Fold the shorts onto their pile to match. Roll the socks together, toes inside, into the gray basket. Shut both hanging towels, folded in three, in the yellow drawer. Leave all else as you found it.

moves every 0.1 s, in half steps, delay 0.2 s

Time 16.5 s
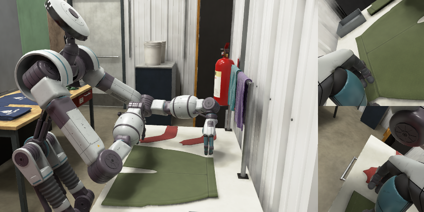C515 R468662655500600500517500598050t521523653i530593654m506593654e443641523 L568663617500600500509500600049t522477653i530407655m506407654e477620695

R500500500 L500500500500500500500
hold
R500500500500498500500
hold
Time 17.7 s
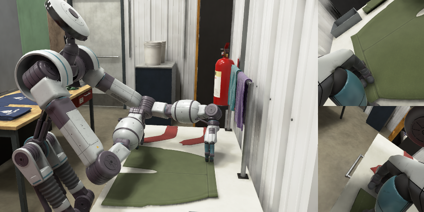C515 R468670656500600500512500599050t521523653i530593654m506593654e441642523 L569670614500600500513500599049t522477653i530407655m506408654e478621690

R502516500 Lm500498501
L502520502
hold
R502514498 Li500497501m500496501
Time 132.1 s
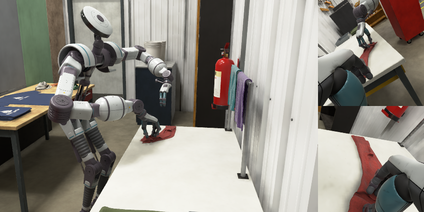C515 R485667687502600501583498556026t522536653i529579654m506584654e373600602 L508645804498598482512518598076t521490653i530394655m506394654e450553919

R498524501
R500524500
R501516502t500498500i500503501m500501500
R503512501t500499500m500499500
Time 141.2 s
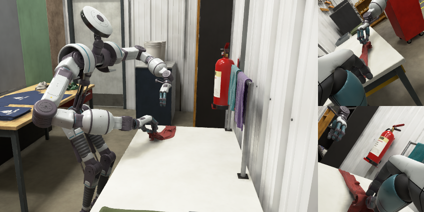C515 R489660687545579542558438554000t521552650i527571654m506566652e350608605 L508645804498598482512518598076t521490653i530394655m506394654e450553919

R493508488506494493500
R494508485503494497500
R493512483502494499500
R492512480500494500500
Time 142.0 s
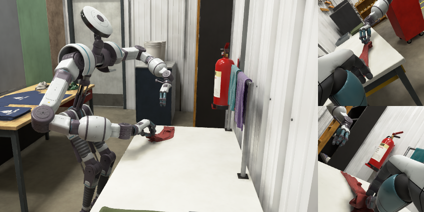C515 R486663681545574550549433555000t521552650i527571654m506566652e344617612 L508645804498598482512518598076t521490653i530394655m506394654e450553919

R492508481497494503500
R492508481495496504500
R496506484495498504500e506480487
R494506485495498504500
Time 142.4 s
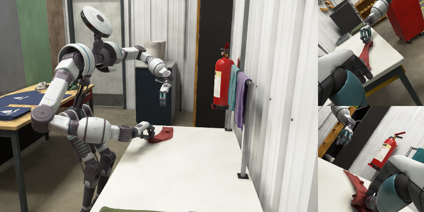C515 R484665676542575551548434558000t521552650i527571654m506566652e344617612 L508645804498598482512518598076t521490653i530394655m506394654e450553919

R496504484495496504500
R495504487495496504500
R495502489495496504500
R495504487495498504500
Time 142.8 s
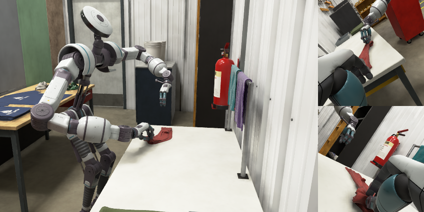C515 R483667673539578549548437561000t521552650i527571654m506566652e345613609 L508645804498598483512518598076t521490653i530394655m506394654e450553919

R497504486495498504500
R497502488
R498500494498498501500
hold
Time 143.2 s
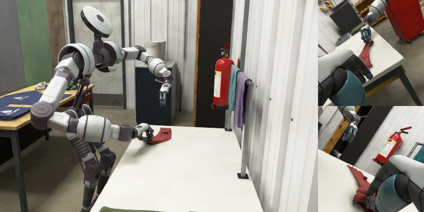C515 R482667671536580547549440564000t521552650i527571654m506566652e345611608 L508645804498598482512518598076t521490653i530394655m506394654e450553919

R500500500
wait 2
R500502500489500509500
R499502498477500518500
R501498497472500522500
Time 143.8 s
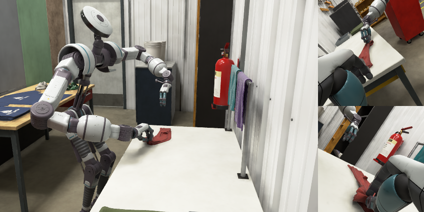C515 R482667670536581547549441564000t521552650i527571654m506566652e346611608 L508645804498598482512518598076t521490653i530394655m506394654e450553919

R500500500472500522500
R502502504472500520500
R502502504472500520500e542462481
R502502504474500521500
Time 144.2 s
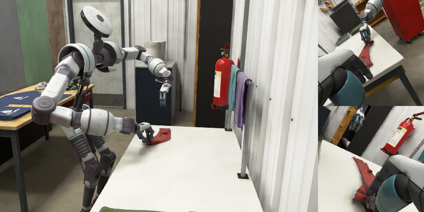C515 R481668670524591533555459573000t521552651i527571654m506566652e351601602 L508645804498598483512518598076t521490653i530394655m506394654e450553919

R503502501474500521500t504526489
R500502500482500514500t503518493i502483493m500496498
R498502494490500508500t501503499i502493498m500502501
R494502491495500504500t500491502i501502500m500507502
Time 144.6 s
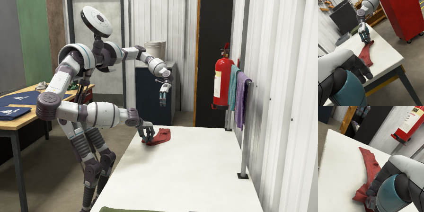C515 R481669670511598515560482578000t521552651i527571654m506566652e359596600 L508645804498598483512518598076t521490653i530394655m506394654e450553919

R495502493i500501500m500506502
R496502495497500503500t499488502i500505500m500508502
R496502495497500503500t499495501i500503500m500505501
R496502495497500503500t500495501i500505500m500507501
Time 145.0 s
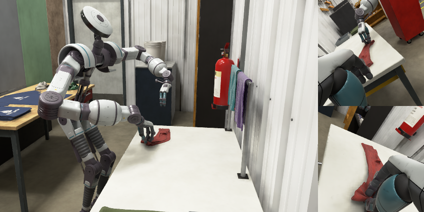C515 R480669668507599509560488579006t522546652i530572655m506571654e361595599 L508645804498598482512518598076t521490653i530394655m506394654e450553919

R495502493496500502500t500499500
R495502493496500502500t500497500i500505499m500507500
R496502495497498503500t500499500i500502500m500503500
R496502495497498503500t500496500i500504500m500505500
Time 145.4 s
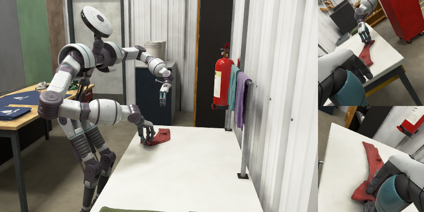C515 R480669667505600507561491579019t521539654i530578655m506579655e361594599 L508645804498598482512518598076t521490653i530394655m506394654e450553919

R496502495497500503500i500502500
R496502495497500503500t500494500i500505499m500506500
R496502495495500504500t500498500i500501499m500503500
R497496497493500505500t500496500i500503499m500505499
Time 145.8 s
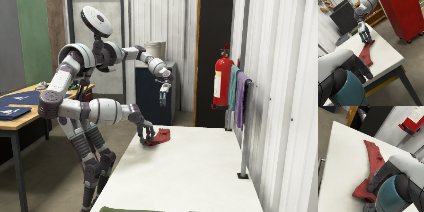C515 R479669666503600505560494580028t521536653i530584655m506584655e361593599 L508645804498598482512518598076t521490653i530394655m506394654e450553919

R500488500493500505500t500493500i500506500m500508499
R502480504t500490500i500510500m500511499
R504474505t500489500i500512500m500511500
R506468509t501490500i500507500m500505501
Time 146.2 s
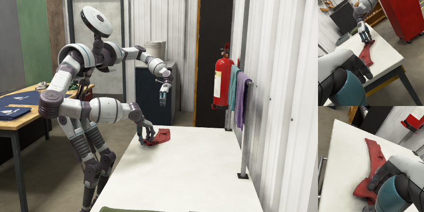C515 R478668665501600501560499580039t521531653i530589654m506590654e362593598 L508645804498598483512518598076t521490653i530394655m506394654e450553919

R510462513i500502501m500501501e514488497
R515462520i500499501
R518464523t500499500m500499500
R519472525i500499500
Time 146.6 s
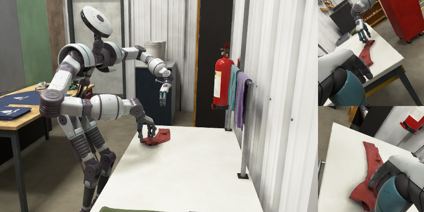C515 R479662667500600500561500580061t521518653i530600654m506600654e364591598 L508645804498598483512518598076t521490653i530394655m506394654e450553919

R518478523
R510488515
hold
hold
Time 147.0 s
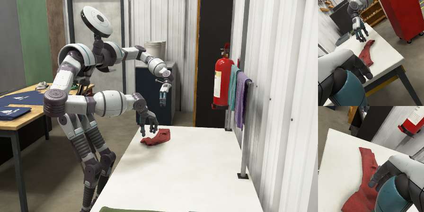C515 R483655672500600500560500580061t522517653i530598655m506599654e369591598 L508645804498598483512518598076t521490653i530394655m506394654e450553919

hold
R509506505500502500500t500499500i500501500
R516512513498504501500
R523520519m500501500
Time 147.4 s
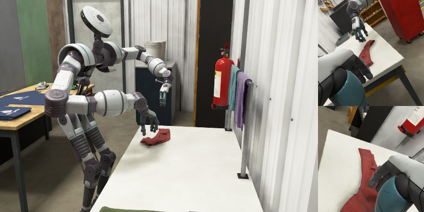C515 R483655672500600500561500580061t522517653i530598655m506599654e369592598 L508645804498598482512518598076t521490653i530394655m506394654e450553919

R523522519496504502500
R521528515497506503500
R516530513497508503500
R510532509498506501500
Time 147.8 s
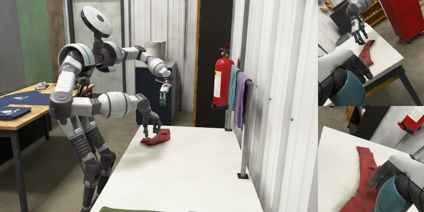C515 R487659676499600499563502578062t522517653i530599655m506600654e374595600 L508645804498598483512518598076t521490653i530394655m506394654e450553919

R504530505
R501528502500502500500
R500526500
R500524500
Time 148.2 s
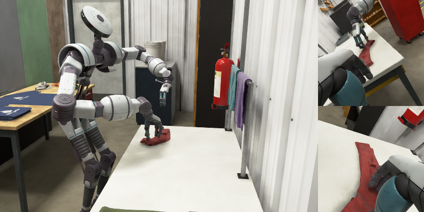C515 R489665677498600498565503576062t521517653i530599655m506600654e377598602 L508645804498598483512518598076t521490653i530394655m506394654e450553919

R500522500e500500500
R500518500
R500514500t500502500i500498500m500498500
R501512502t500504500m500499500
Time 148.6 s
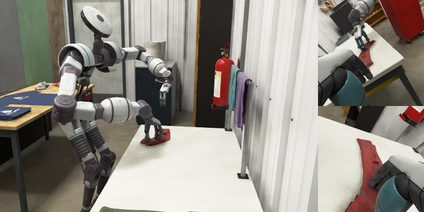C515 R489669677497600498566503575063t521516653i530599655m506600654e377600603 L508645804498598482512518598076t521490653i530394655m506394654e450553919

Rt501513499i500492499m500496499
R503512503501500497500t502525497i500485498m500493499
R503510503t503536492i500479496m500489498
R504510505504500498500t502532492i500481496m500488498
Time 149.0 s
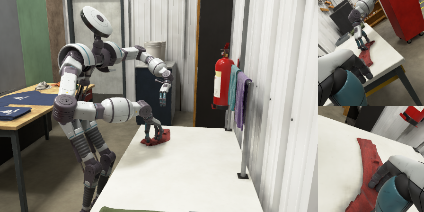C515 R490670677497600497566504575055t521520653i530594654m506597654e378600603 L507645804498598482512518598076t521490653i530394655m506394654e450553919

R504510505504500498500t502518495m500489498
R504506505t500503501i500495500m500493500
R502504504t499496503i500499501m500497501
R502506504502500499500t499494503i500500501
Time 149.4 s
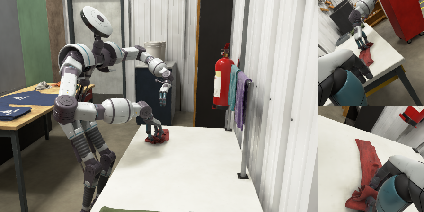C515 R491671678498600498566503575009t523550647i530576651m506583652e378601603 L508645804498598482512518598076t521490653i530394655m506394654e450553919

R503508503t499494503i500501501m500499501
R503508503502500499500t499493503i500502501m500500501
R503508503t499488504i500505502m500502502
R503510503502500499500t499489503m500500501
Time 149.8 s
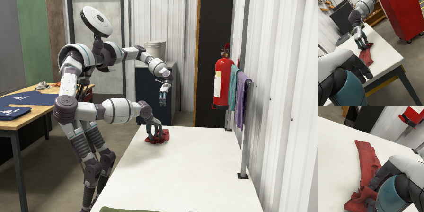C515 R491670679499600499566502575013t523546650i530577653m506581653e379601603 L507645804498598482512518598076t521490653i530394655m506394654e450553919

Rt499492503i500502501
R501512502502500499500t499494502m501500500
R501512502t499503500i500495499m500498499
R503512501501500497500t501514496i499488497m500494498
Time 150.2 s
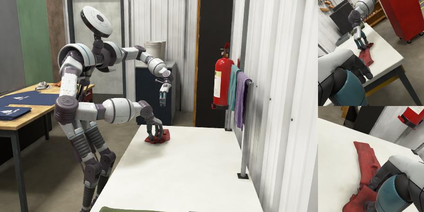C515 R492670680499600499566501575019t523542652i530581655m506581654e379601604 L507645804498598482512518598076t521490653i530394655m506394654e450553919

R503512501t502525491i499482494m500490497
R503512503t503526490i500483494m500490497
R504510505504500498500i500485494
R502510506t502522491i500484494m500494498
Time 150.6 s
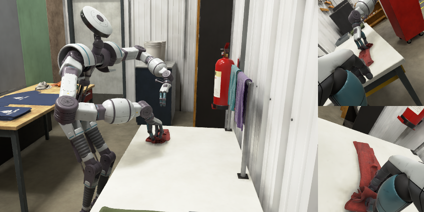C515 R492670680500600499566500575004t522550650i529573653m506575652e379602604 L507645804498598482512518598076t521490653i530394655m506394654e450553919

R502510506t502522491i499483494m501494498
R502510506t502523491m501493498
R502510506502498499500t502523490i499482493
Rt502524490i500481493m500493498
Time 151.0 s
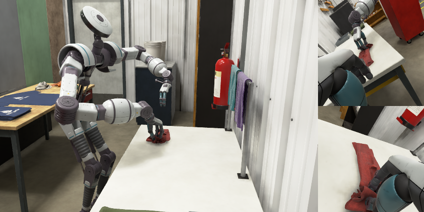C515 R493670681501600501566499575002t523550650i530573653m506573652e380602604 L507645804498598482512518598076t521490653i530394655m506394654e450553919

Rm500493497
R501512502i499480493m500492497
Rt502525489
Ri499480492
Rt503526489i500479492m501492497
hold
